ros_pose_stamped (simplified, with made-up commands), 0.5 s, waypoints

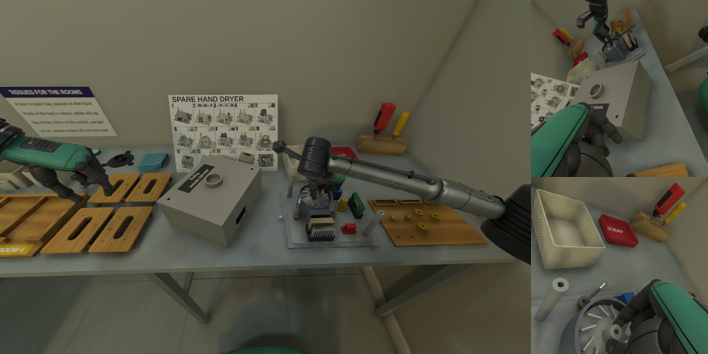R 505 -170 92, 2 -1 -100, 71 -71 2, 4, tips 15 33 124, 16 60 125, 7 45 63, -10 43 56, -22 42 51. L 420 366 194, -1 -1 -100, -27 96 -1, 26, tips 15 -19 124, 15 -75 125, 7 -43 74, -10 -40 66, -21 -39 59. Base. Camera 144 -3 480, 75 -3 -66, -3 -100 0
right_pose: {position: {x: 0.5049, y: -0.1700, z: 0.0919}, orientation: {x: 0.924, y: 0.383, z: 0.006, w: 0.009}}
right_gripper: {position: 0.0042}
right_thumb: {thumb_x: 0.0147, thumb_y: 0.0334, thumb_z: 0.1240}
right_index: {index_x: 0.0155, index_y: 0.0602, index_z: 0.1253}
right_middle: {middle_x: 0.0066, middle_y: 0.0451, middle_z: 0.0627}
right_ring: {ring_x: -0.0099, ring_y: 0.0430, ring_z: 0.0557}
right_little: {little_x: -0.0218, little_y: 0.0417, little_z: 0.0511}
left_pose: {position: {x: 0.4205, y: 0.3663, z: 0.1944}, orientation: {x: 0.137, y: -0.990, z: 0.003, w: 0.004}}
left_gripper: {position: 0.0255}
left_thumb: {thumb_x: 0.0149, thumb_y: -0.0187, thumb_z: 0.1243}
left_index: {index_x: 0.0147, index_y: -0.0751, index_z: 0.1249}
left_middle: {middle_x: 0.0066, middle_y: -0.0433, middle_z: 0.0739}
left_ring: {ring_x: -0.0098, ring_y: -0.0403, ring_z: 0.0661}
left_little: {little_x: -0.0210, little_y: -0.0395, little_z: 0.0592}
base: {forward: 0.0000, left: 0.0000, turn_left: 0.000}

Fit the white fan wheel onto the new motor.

right_pose: {position: {x: 0.5026, y: -0.1706, z: 0.0905}, orientation: {x: 0.924, y: 0.383, z: 0.006, w: 0.008}}
right_gripper: {position: 0.0000}
right_thumb: {thumb_x: 0.0153, thumb_y: 0.0357, thumb_z: 0.1235}
right_index: {index_x: 0.0160, index_y: 0.0572, index_z: 0.1248}
right_middle: {middle_x: 0.0066, middle_y: 0.0452, middle_z: 0.0627}
right_ring: {ring_x: -0.0100, ring_y: 0.0428, ring_z: 0.0556}
right_little: {little_x: -0.0215, little_y: 0.0417, little_z: 0.0512}
left_pose: {position: {x: 0.4206, y: 0.3658, z: 0.1945}, orientation: {x: 0.139, y: -0.990, z: 0.005, w: 0.006}}
left_gripper: {position: 0.0260}
left_thumb: {thumb_x: 0.0151, thumb_y: -0.0188, thumb_z: 0.1243}
left_index: {index_x: 0.0146, index_y: -0.0750, index_z: 0.1249}
left_middle: {middle_x: 0.0066, middle_y: -0.0437, middle_z: 0.0732}
left_ring: {ring_x: -0.0098, ring_y: -0.0403, ring_z: 0.0654}
left_little: {little_x: -0.0214, little_y: -0.0394, little_z: 0.0585}
base: {forward: -0.0001, left: 0.0004, turn_left: 0.000}
